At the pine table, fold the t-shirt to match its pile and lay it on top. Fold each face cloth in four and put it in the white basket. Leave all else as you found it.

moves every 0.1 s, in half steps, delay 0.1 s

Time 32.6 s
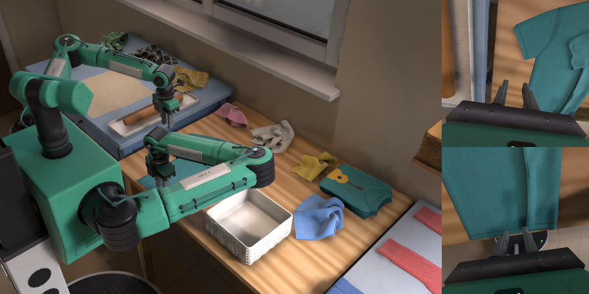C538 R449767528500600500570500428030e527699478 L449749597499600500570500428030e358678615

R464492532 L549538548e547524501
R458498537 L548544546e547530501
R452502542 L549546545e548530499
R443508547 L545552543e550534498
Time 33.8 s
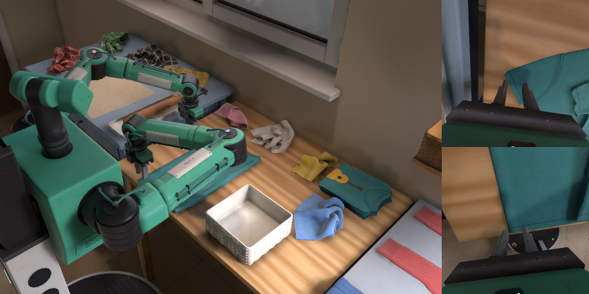C538 R429769547500600500569500428030e508701502 L469771616500600500569500428030e379691615

hold
L499496498
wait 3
R500504497 L499502498
R500510497 L499508498
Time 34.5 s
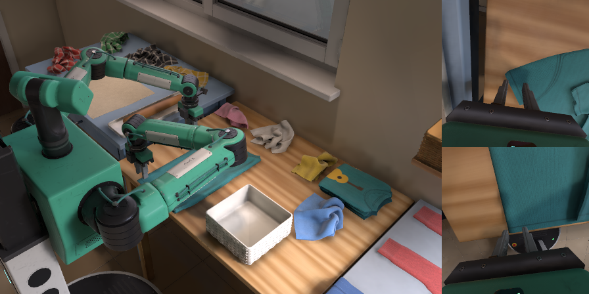C538 R429769547500600500569500428030e508701502 L469771616500600500569500428030e379691615

R499516498 L499516498
R499520498 L500522497
R500522497 L500524497
R500522497 L500522497
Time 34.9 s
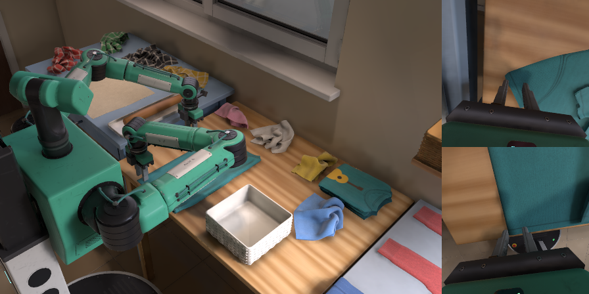C538 R429773547500600500569500428030e508703502 L469774616500600500569500428030e379692615

R500518497 L499518498
R499512498 L499512498
hold
hold
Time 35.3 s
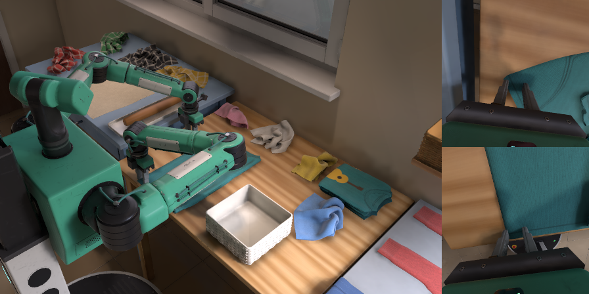C538 R429777547500600500569500428030e508705503 L468778616500600500569500428030e380695615

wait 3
R500502497
hold
hold
R500502497500500500490 L500500497500500500490
R500502497501500502490 L500500497500500500490
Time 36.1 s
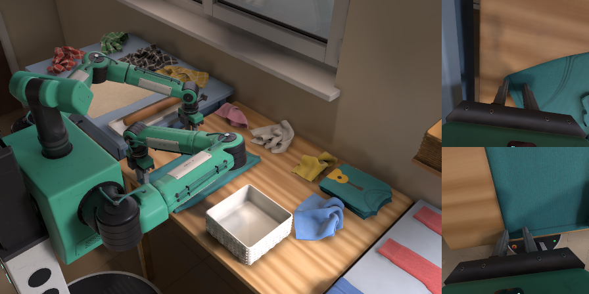C538 R429777547500600500569500428030e508705503 L468778616500600500569500428027e380695615

R499502498501500502490 L499500498500500500490
R499502498500500500490 L499500498500500500490
R499502498500500500493 L499498498500500500495
R499502498500500500495 L499498498500500500495
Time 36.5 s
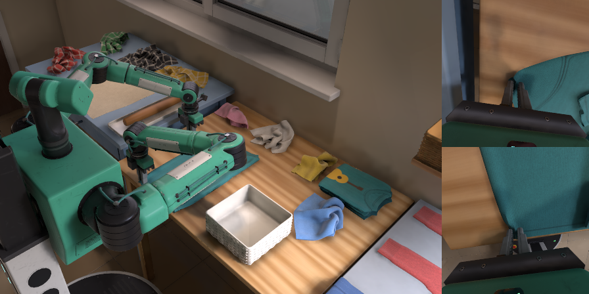C538 R429777547500600500569500428004e508706503 L468778616500600500569500428010e379695615

L500500497500500500495
hold
R500502497
hold
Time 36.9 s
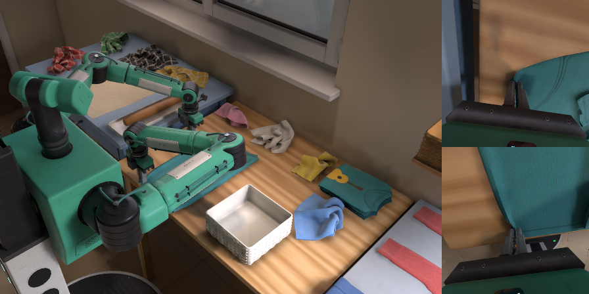C538 R429777547500600500569500428004e508705503 L468778616500600500569500428004e379695615

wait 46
R502496496501500502500 L505488493503500500500
R505490493504500505500 L508476488505500503500
R507482489507500505500 L518462481507500505500e531474488
R510476487508500507500 L523454474506500508500
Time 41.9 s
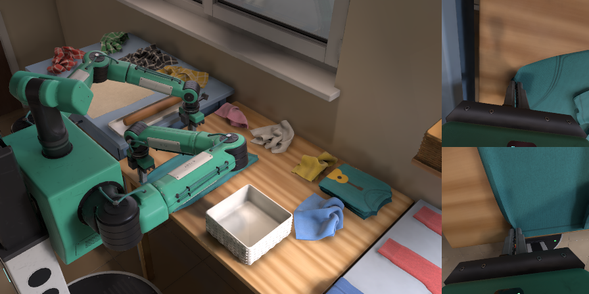C538 R429776546498600501569502428004e509705501 L470776615498600502569503428004e381694615

R510474487509500508500 L524450470508500509500
R510476487509500508500 L526452471509500508500
R510476487509500508500 L527452470509500508500
R511476486509500508500 L526454469509500508500
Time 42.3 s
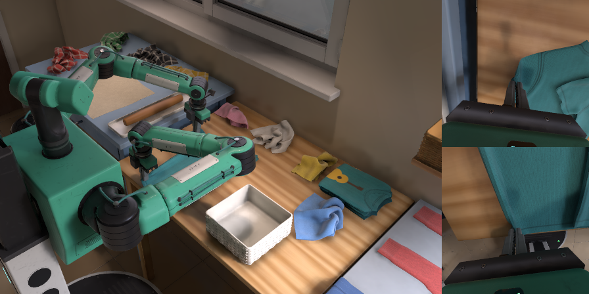C538 R431771544493599508569511429004e514704496 L475766610493599508569511428004e388687611

R513478487509500511500 L528454467510500510500
R514480486513500513500 L531452465512500511500e556470465
R513480484514500514500 L532452464512500511500e558470461
R513480481514500514500 L532454464512500511500e557474459
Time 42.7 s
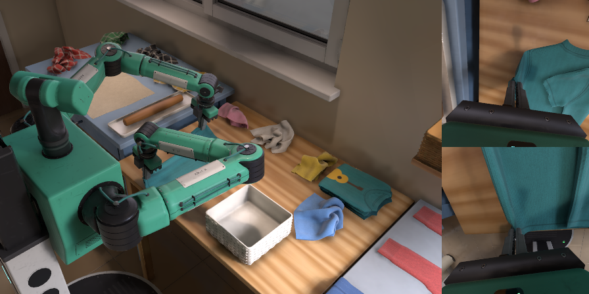C538 R434766541485598516568522430004e521704488 L482756603486598515568521430004e398681605

R512482483514500514500 L531458465512500511500
R511484486515500516500 L532462464513500513500
R511488486514500514500 L534472462513500513500
R511492486514500514500 L534484462513500513500
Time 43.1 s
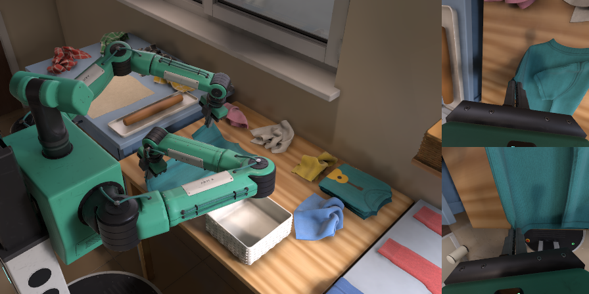C538 R437763538475593526565536433004e528707476 L489748596477595523566532432004e409676597

R510498487513500513500 L534498462513500513500
R511502488513500513500 L535508461513500513500
R508506488513500513500 L537518460514500511500e566522439
R508510488513500513500 L538526458514500511500e567528433
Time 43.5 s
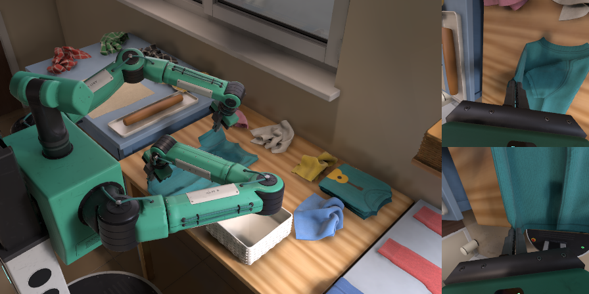C538 R440763536466588535561548437004e533712465 L496748588469590531562544436004e422677586

R508512488512500511500 L537532460513500513500e567540430
R508512491512500511500 L534536462512500511500e561546432
R505512493512500511500 L531538465513502510500
R502514493510500510500 L527538470513502510500
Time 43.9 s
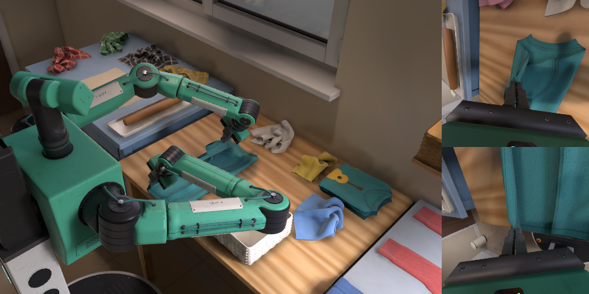C538 R442766533459581542556559442004e536719454 L504756579461583539558555440004e435684572

R501516494509500508500 L523540474512500511500
R502516496509500508500 L521544475512500511500
R502518496509500508500 L519548479510502510500
R500518497509502508500e500516472 L519548479511502507500e526594437
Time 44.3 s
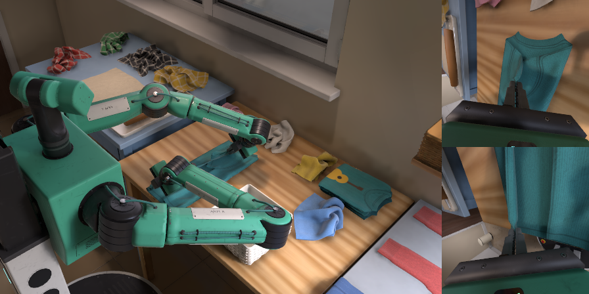C538 R443769532454575548553566446004e536725446 L510765574454576546553565445004e444696558

R499514498505502506500e501512479 L515538483509502505500e513610456
R497508500504500505500 L502526493505500503500e505598475
R497506500 L493512503e498560491
R496504501501500502500 L493504503501500502500e500530490
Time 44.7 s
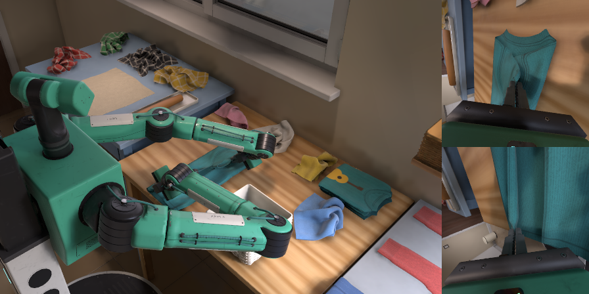C538 R443772532451571551549570449004e536728441 L513772571452572550550570448004e447714550

R497502500
hold
hold
hold
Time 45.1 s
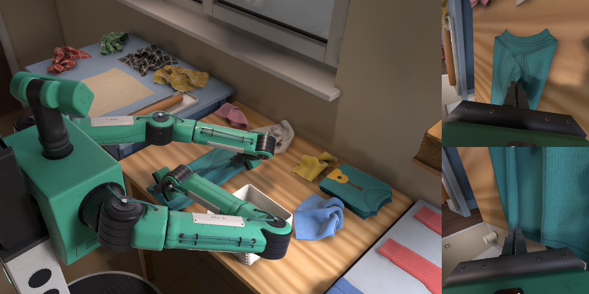C538 R443773532451571551549571449004e536729440 L512772571451571550549570449004e447718550

hold
hold
R497500503 L491498502
hold
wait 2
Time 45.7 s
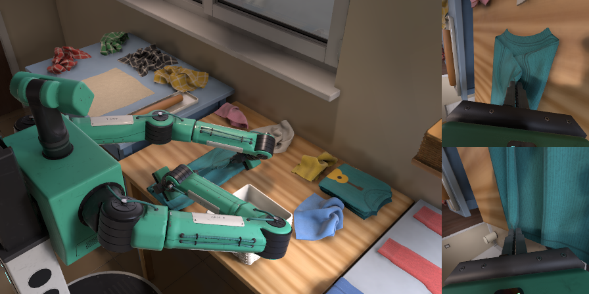C538 R443773532451571551549571449004e536729441 L512773572451571550549570449004e446718551

R497498500
hold
L496498501499500498527
L496498501496500495500
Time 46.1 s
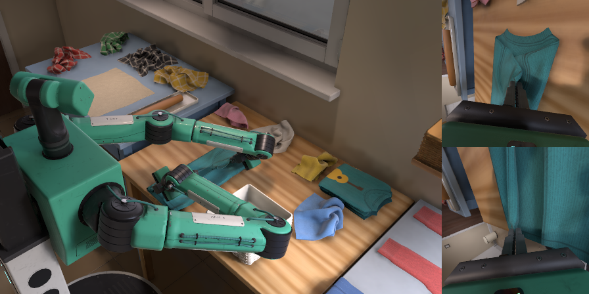C538 R443773532451571551549571449004e536729441 L512772572451571550549570449004e447718551

L496498501492500491500
L497498500486500486500
L497498500481500482500
L496500498479498481500
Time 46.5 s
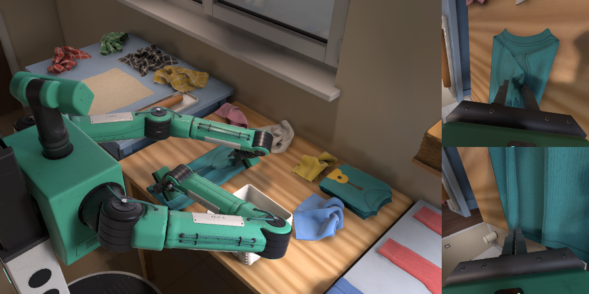C538 R443773532451571551549571449004e536729441 L512773572456577546553564445031e444717558

L496500498481498480500e475498551
L497502497481500480500
L499500498479500481500
L500502497479500481500
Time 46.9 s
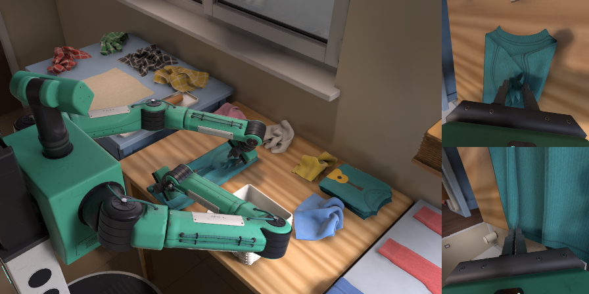C538 R443773532451571551549571449004e536729441 L512773571467588534562547437031e438717570

L500502497479500481500
L499502496479500481500
L502504496479500481500
L503502495479500481500
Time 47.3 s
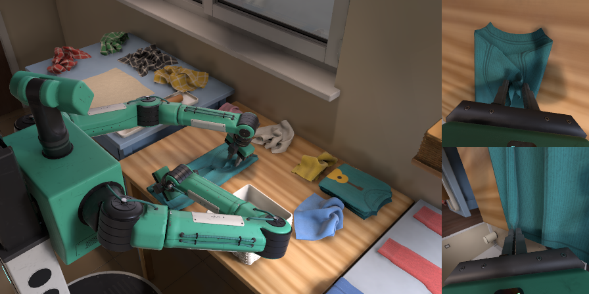C538 R443773532451571551549571449004e536729441 L512774571480596521567529431031e432720578

L504502492482500481500
L507500489485500484500
L511498486487500487500
L515498483490500490500
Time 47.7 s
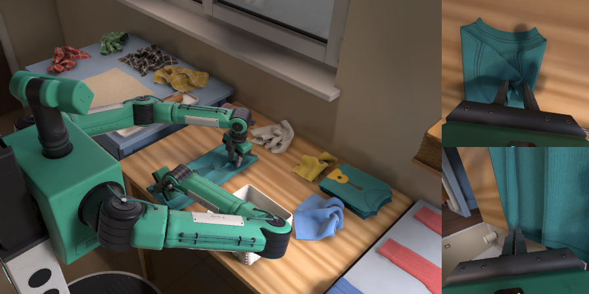C538 R443773532451571551549571449004e536729441 L514775569493599508569511429031e427724584

L515498480491500492500e506500495
L511492486492500493500
L507482492496500495500
L502464496497500497500
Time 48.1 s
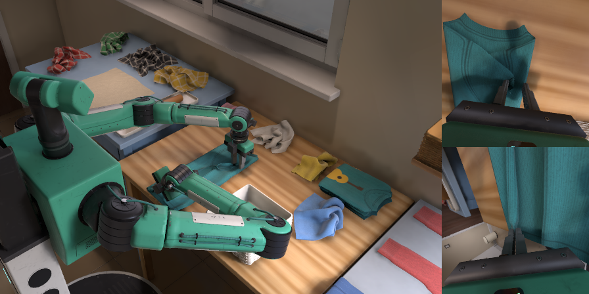C538 R443773532451571551549571449004e536729441 L517774566499600501570502428031e427724584

L500450497
L497448503499506498500
L494456505499514498500
L489460512500520497500
